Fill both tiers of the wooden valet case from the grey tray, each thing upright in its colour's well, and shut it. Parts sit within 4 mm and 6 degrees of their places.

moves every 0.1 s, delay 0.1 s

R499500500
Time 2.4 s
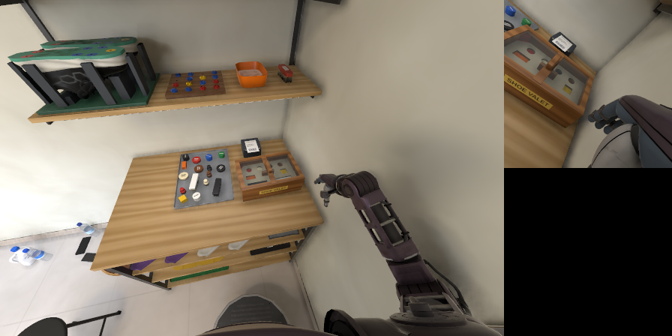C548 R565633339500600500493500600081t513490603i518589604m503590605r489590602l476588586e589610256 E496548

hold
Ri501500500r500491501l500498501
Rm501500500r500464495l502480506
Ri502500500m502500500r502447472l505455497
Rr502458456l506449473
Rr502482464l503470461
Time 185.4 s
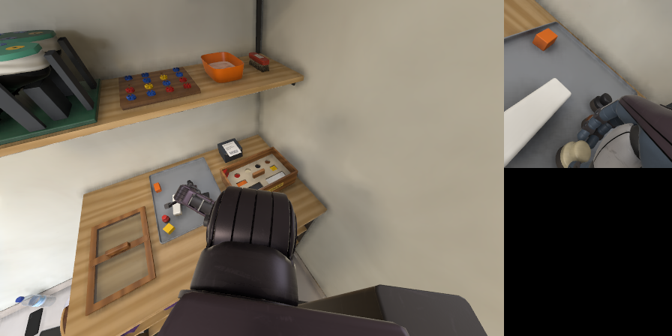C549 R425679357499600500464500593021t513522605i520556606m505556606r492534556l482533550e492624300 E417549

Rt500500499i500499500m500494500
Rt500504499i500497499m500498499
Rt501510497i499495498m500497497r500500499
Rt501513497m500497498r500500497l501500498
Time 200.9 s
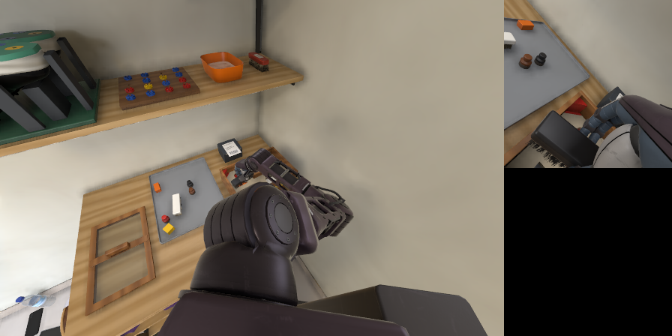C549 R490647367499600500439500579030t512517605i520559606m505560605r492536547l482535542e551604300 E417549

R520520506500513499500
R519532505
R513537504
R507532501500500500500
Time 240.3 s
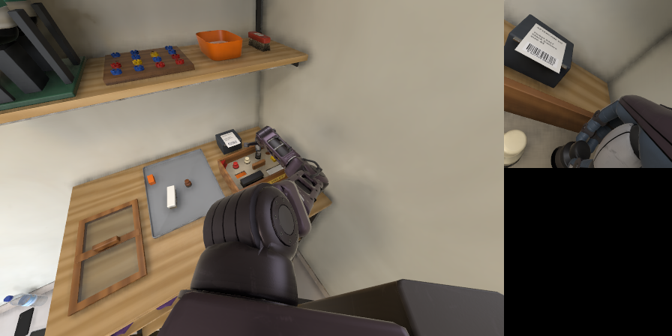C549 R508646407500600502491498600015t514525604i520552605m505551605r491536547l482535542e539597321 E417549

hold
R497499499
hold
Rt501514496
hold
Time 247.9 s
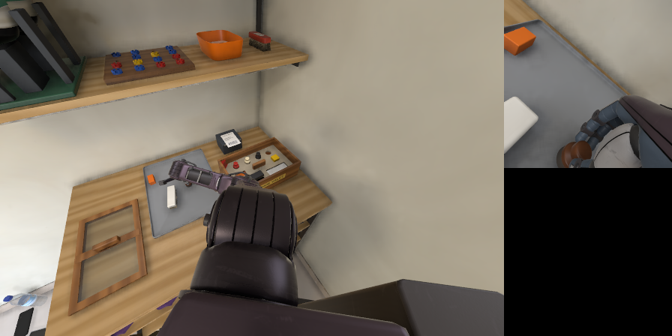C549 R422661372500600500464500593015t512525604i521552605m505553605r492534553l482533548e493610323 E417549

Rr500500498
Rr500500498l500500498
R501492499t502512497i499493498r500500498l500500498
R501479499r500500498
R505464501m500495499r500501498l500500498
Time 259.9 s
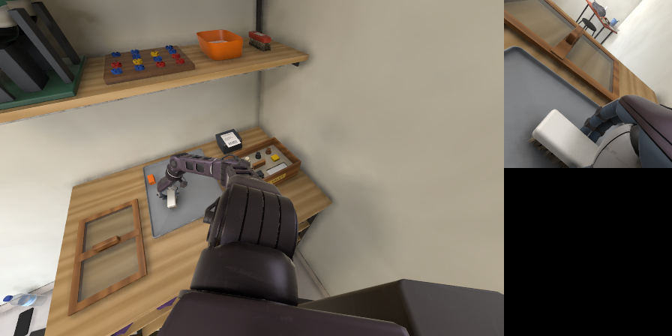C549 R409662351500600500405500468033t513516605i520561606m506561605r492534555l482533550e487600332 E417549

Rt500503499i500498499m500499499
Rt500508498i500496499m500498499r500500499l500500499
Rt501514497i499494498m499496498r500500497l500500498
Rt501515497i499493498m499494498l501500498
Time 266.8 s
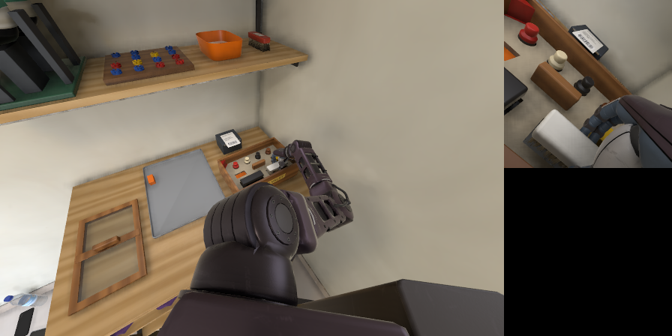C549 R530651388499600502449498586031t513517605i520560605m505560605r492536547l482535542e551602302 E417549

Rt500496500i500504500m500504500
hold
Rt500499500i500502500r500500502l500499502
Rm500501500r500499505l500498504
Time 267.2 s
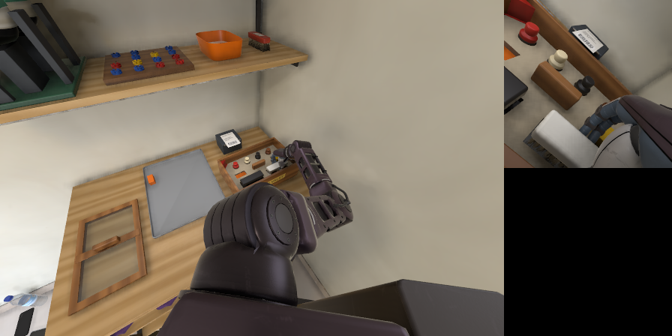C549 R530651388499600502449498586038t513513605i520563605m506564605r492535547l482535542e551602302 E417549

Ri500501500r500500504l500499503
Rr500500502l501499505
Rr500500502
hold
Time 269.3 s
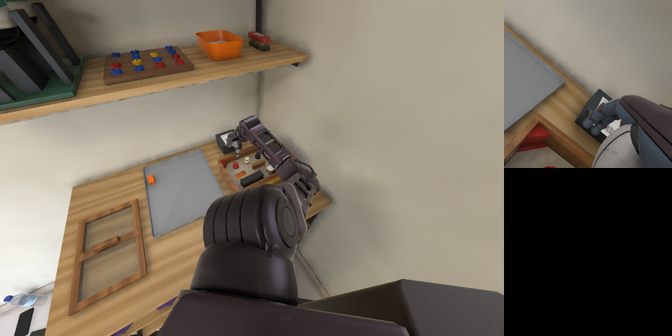C549 R476629391490599495448499585063t513501605i520577605m506577605r492534555l482533550e534600322 E417549

R445489503499500503500e472486525
R450490502499500503500
R457491502499500503500
R468493501499500502500
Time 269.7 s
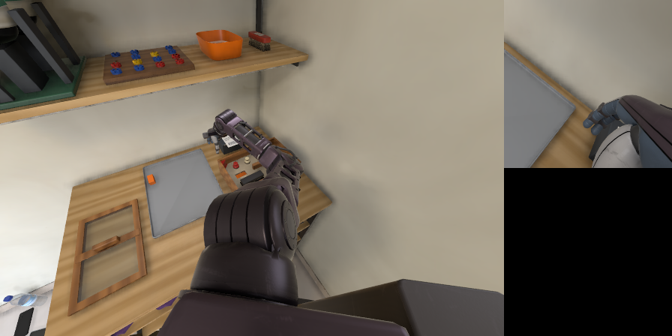C549 R455625393487599493447499585063t513501605i520577605m506577605r492534555l482533550e522595332 E417549

R478495500
R487497500
R495499499500500501500
R499499499
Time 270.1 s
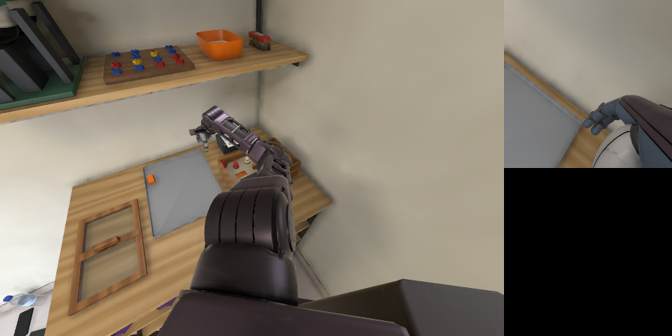C549 R445623393485599492447499585063t513501605i520577605m506577605r492534555l482533550e516593335 E417549

hold
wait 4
R500500498
hold
hold
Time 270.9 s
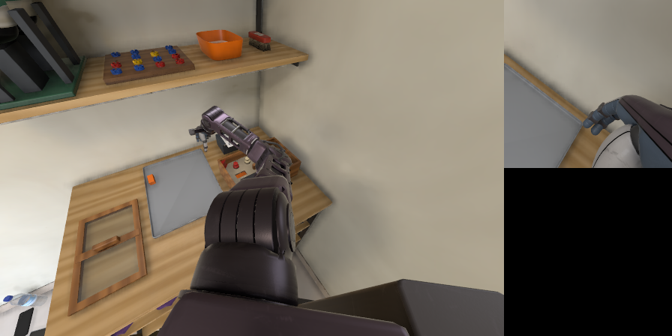C549 R445623393484598492447499585063t513501605i520577605m506577605r492534555l482533550e516593335 E417549

hold
B503502500
B512509500
B525518499
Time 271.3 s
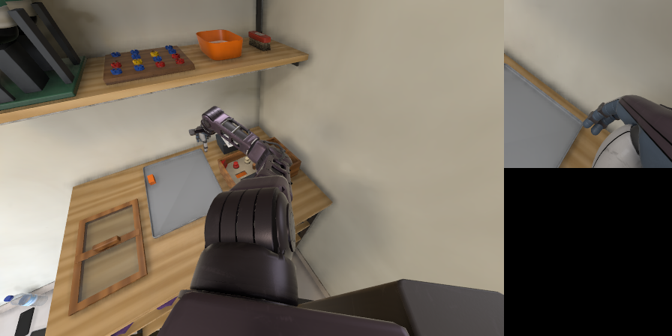C549 R445623393484598492447499585063t513501605i520577605m506577605r492534555l482533550e515593335 E417549

B537525499
R493499496 B543530500
B546532500
B543530500
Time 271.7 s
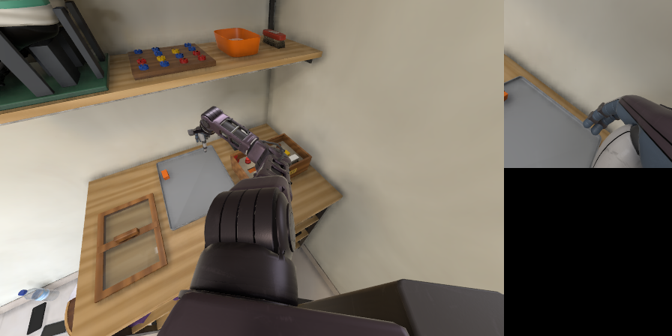C549 R444623393484598492447499585063t513501605i520577605m506577605r492534555l482533550e518593337 E417549

B537526499
B527519499
B514510500
hold
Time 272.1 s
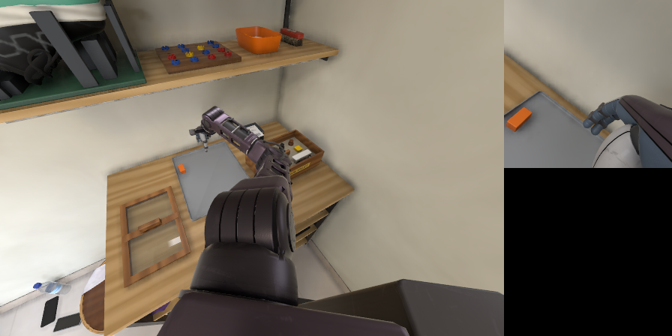C549 R446623394485598492447499585063t513501605i520577605m506577605r492534555l482533550e518593337 E417549

hold
hold
hold
hold
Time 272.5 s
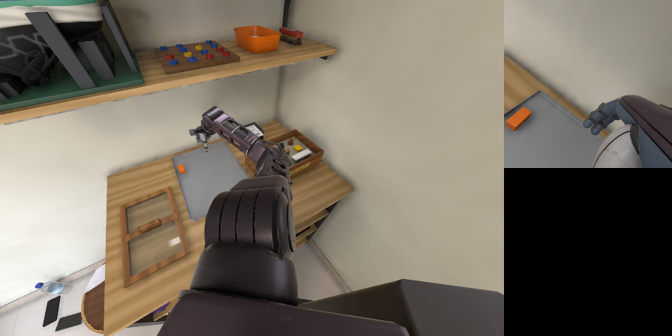C549 R445624393484598491447499585063t513501605i520577605m506577605r492534555l482533550e515593335 E417549

hold
hold
hold
hold
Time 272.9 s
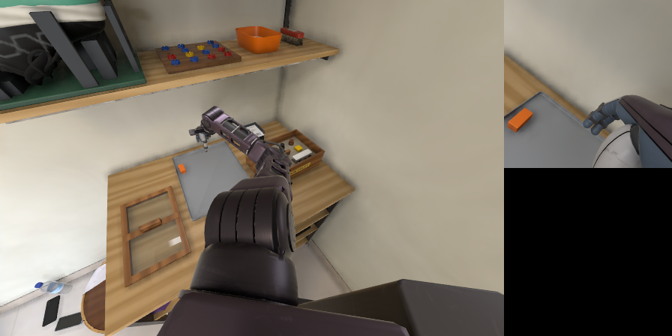C549 R445623393484598492447499585063t513501605i520577605m506577605r492534555l482533550e516593335 E417549

hold
hold
R500502499
R500508499e499508500
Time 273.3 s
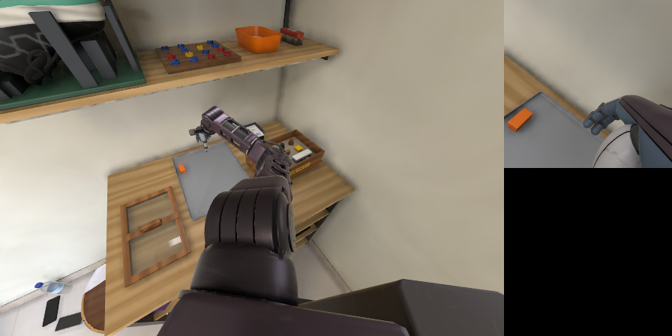C549 R445623393484598492447499585063t513501605i520577605m506577605r492534555l482533550e516593335 E417549

R500516499e499516501
R499523499e499523500
R499528499e499525499
R499526498e499524499
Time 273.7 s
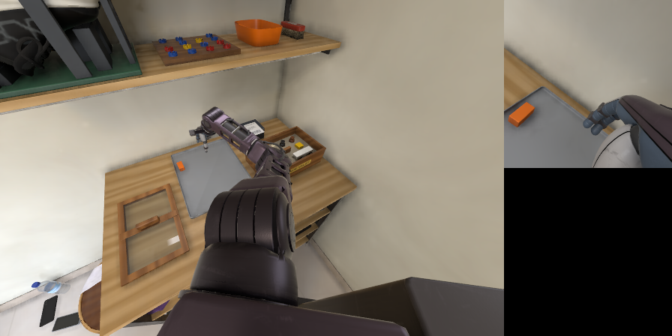C549 R445624393484598492447499585063t513501605i520577605m506577605r492534555l482533550e516592335 E417549

R500523498e500522500
R500520499e500521501
R500522499e500522501
R500523499e499523500
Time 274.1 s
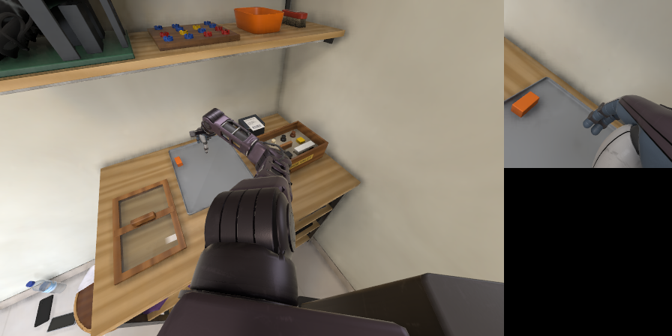C549 R445625393484598492447499585063t513501605i520577605m506577605r492534555l482533550e516593335 E417549

R499521499e499522500
R499520499e499521501
R500517499e500521502
R500512499e500516502
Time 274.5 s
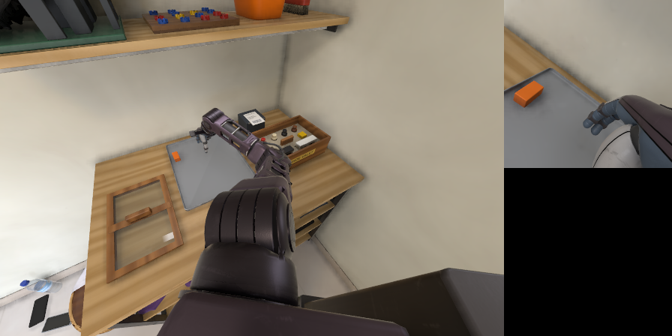C549 R445625393484598492447499585063t513501605i520577605m506577605r492534555l482533550e516593335 E417549

hold
hold
hold
hold
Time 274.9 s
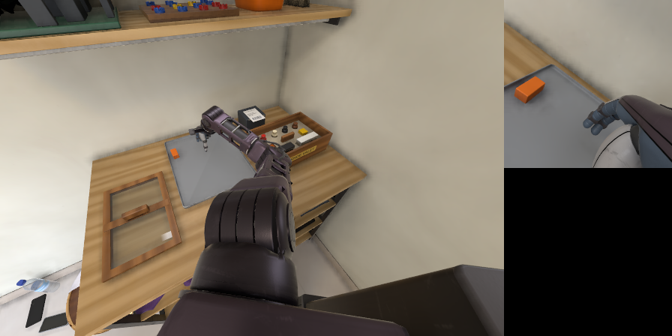C549 R445623393484598492447499585063t513501605i520577605m506577605r492534555l482533550e516593335 E417549

hold
R488501499
R475503500499500501500
R462504501498500502500
R455505502498500503500
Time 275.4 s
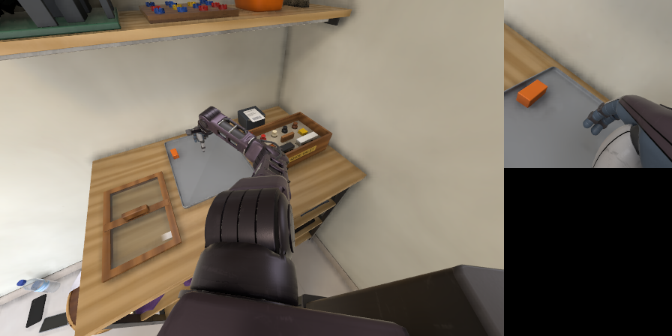C549 R440624394484598491447499585063t513501605i520577605m506577605r492534555l482533550e512592337 E417549

R450505502498500503500
R450506502498500503500
R454505502
R459505502499499502500
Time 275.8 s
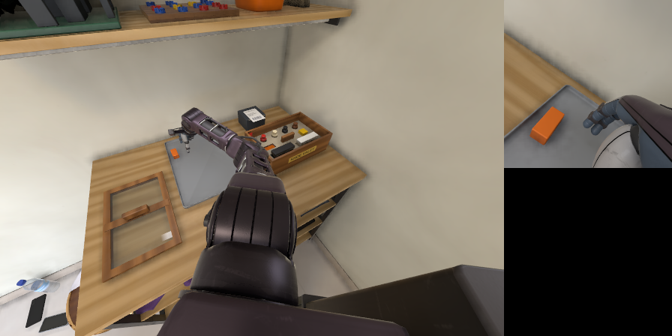C549 R422626395481597488448500585063t513501605i520577605m506577605r492534555l482533550e497590339 E417549

R468503500499499502500
R478502499
R489500499
hold
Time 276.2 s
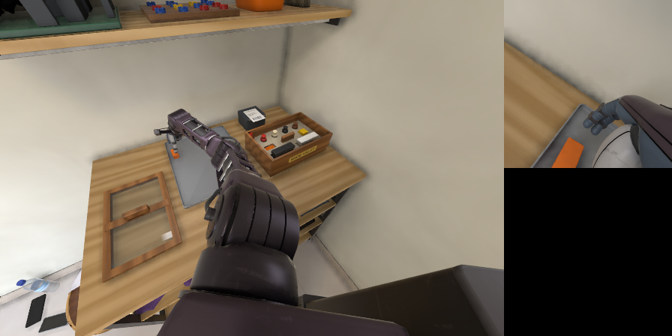C549 R409628395479597486447501585063t513501605i520577605m506577605r492534555l482533550e483589337 E417549

hold
hold
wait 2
R501499499
R502499499
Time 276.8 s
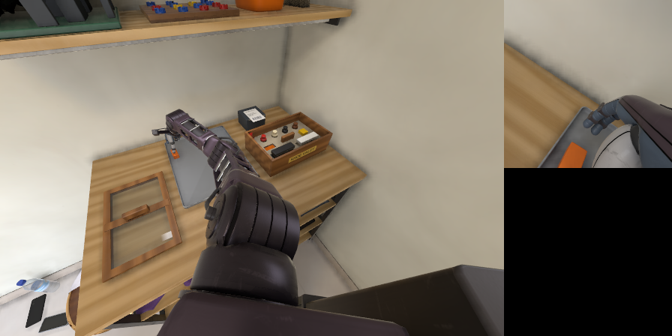C549 R408628395479597486447500585063t513501605i520577605m506577605r492534555l482533550e481589337 E417549

hold
hold
hold
R500511499
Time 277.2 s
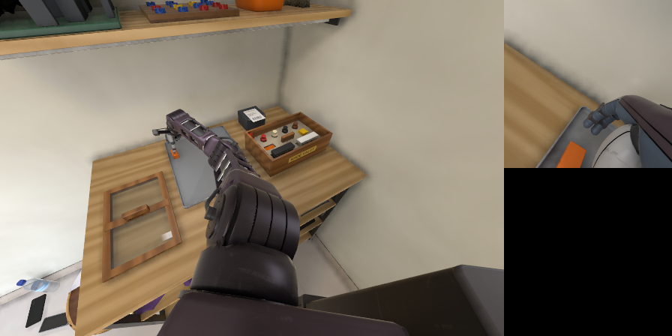C549 R408628395478597486447500585063t513501605i520577605m506577605r492534555l482533550e481589337 E417549

R500521499500501501500
R500526499
R500521498
R500512498
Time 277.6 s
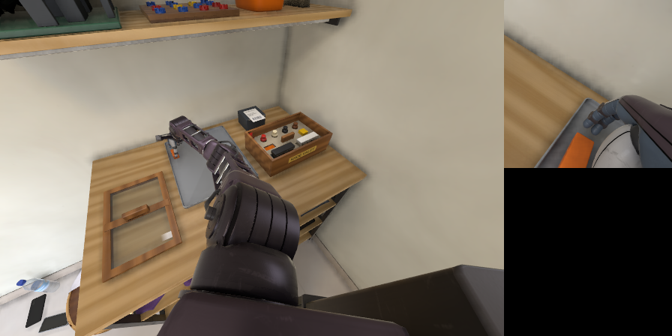C549 R408635396478596486447500585063t513501605i520577605m506577605r492534555l482533550e480590336 E417549

hold
hold
Rt500504500i500495500m500495500
hold
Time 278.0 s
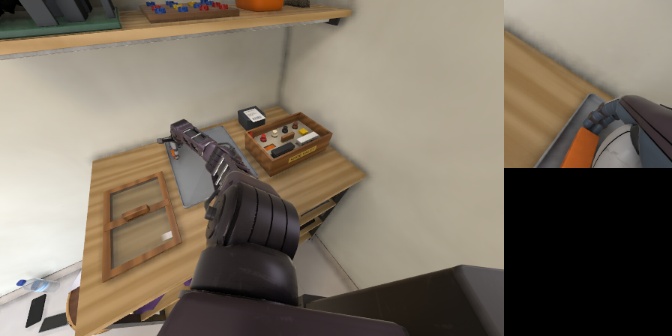C549 R408638395478596486447500585063t513501605i520576605m506577605r492534555l482533550e479591335 E417549

Rt500504500i500496500m500495500
Rt500504500i500495500m500495500
R501499499t500504500i500495500m500495500
Rt500504500i500495500m500495500
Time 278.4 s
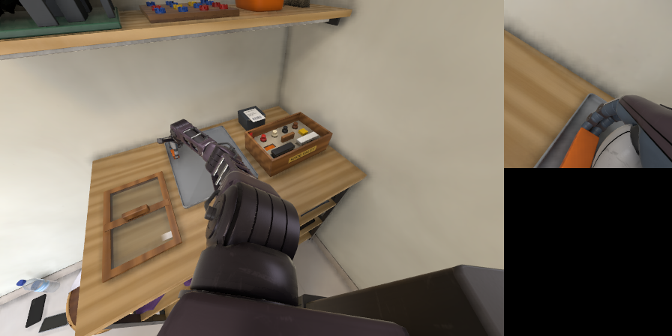C549 R408637395478596486447500585051t513506605i520570605m506570605r492534555l482533550e479591335 E417549

Rt499500500i500499500m500499500
Rt500506500i499498500m500498500
Rt500512499i499496499m499496499r500500497l500500498
Rt501515499i499494500m499494499l501500498
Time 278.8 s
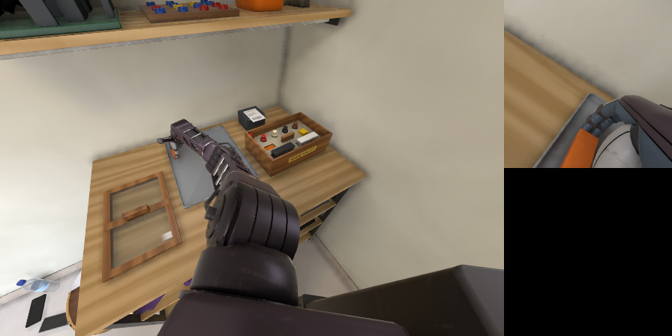C549 R408637396478596486447500585049t513507605i520568605m506568605r492534555l482533550e479591335 E417549

Rt501513499i500494499
Rt501514498i500491499m500492498r500500498l501501498
Rr500500498
Rr500500498l500500498
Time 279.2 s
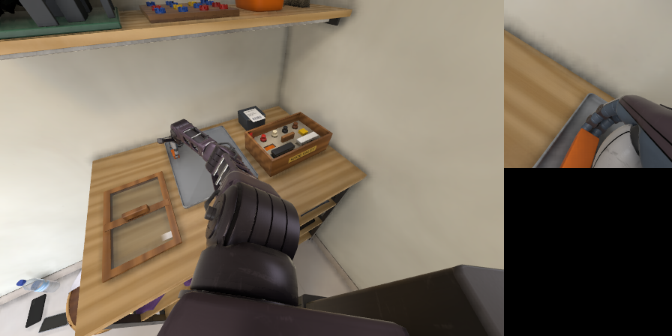C549 R408638396478596486447500585046t513509604i520567605m505567605r492534552l483533547e479591335 E417549

Rt501514499m500493499r500500498l500500498
hold
R500498499i499493499r500500498l500500498
R500494499e499494500
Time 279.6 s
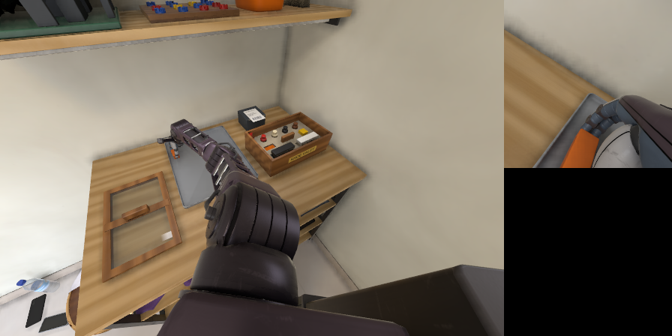C549 R408638396478596486447500585046t513508604i520567605m505567605r492534550l482533545e479591335 E417549

R500487499e499487500
R501480498r500501499l500501499e500481500
R501475498e500478500
R501472498e501476500
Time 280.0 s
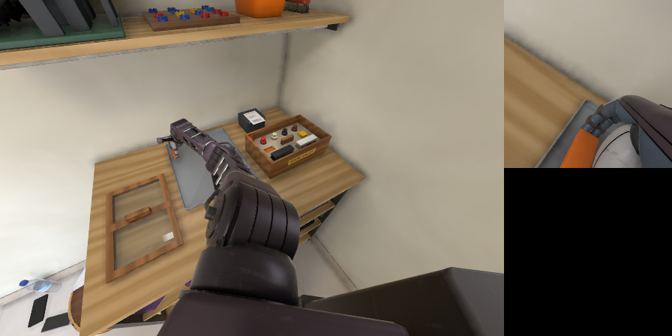C549 R408637396478596486447500585046t513508604i520567605m505567605r492534548l482534543e479592335 E417549

R501472499e500476501
R500476499r499501499l500501499e499477500
R500478498e499478500
R500478498e499478500
